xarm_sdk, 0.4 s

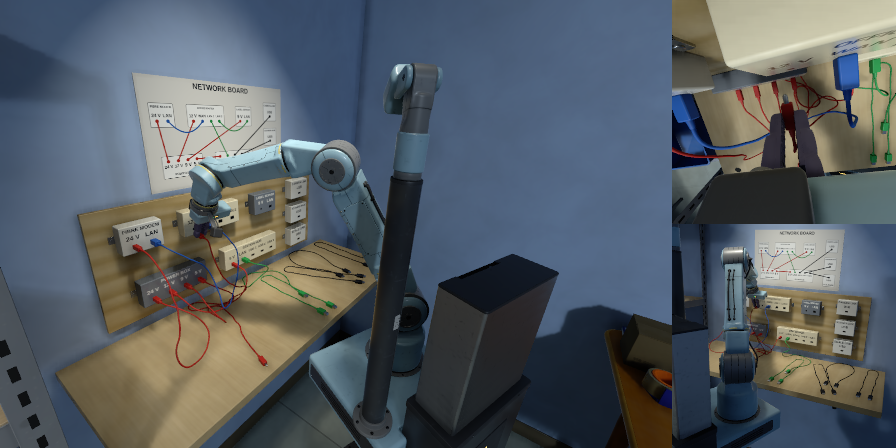R 480 415 1140, 39 16 -91, 36 -93 0, 11. Base. Camera -395 556 1496, 76 -54 -36, -56 -83 6
arm.set_servo_cartesian([480.3, 414.9, 1139.6, -179.8, -25.1, 21.0])
arm.set_gripper_position(124)
base.move(0.0, 0.0, 0.0)

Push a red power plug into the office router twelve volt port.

arm.set_servo_cartesian([487.7, 417.7, 1139.2, -179.5, -25.3, 21.2])
arm.set_gripper_position(0)
base.move(0.0, 0.1, 0.0)
